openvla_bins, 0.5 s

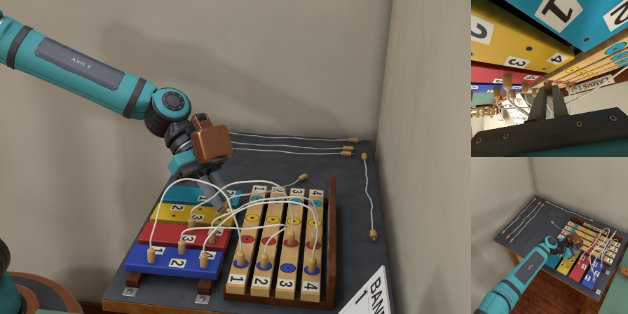R -26 89 1112, 52 81 -27, 76 -29 59, 13. Base. Camera 642, 0 -90 -43

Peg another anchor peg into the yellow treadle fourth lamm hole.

128 141 136 128 128 128 0 128 128 128
